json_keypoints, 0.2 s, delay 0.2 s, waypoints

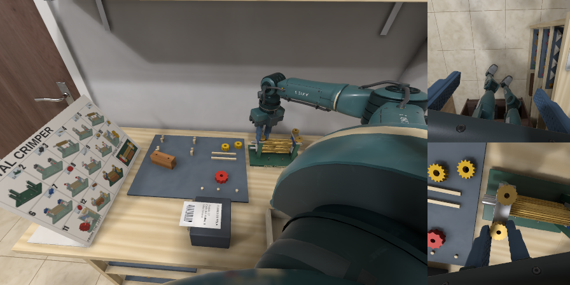R 391 -576 129, 0 0 -100, -36 -93 0, 24. L 360 329 299, 0 0 -100, 49 -87 0, 110. Base. Head -42 41. Camera 92 -57 593, 56 -51 -66, -67 -74 0
{"right": {"points": [391.0, -576.1, 249.4, 399.0, -555.8, 129.4, 383.1, -596.7, 129.4]}, "left": {"points": [359.2, 328.8, 418.6, 391.4, 272.1, 298.7, 327.9, 385.5, 298.5]}, "base": [0.0, 0.0, 0.000], "head": [-0.733, 0.715]}

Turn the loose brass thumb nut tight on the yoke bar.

{"right": {"points": [391.8, -576.0, 249.6, 401.3, -573.3, 129.6, 382.1, -579.0, 129.6]}, "left": {"points": [360.0, 329.5, 418.9, 391.1, 272.3, 299.0, 329.1, 386.5, 298.8]}, "base": [-0.4, -0.1, -0.001], "head": [-0.730, 0.714]}
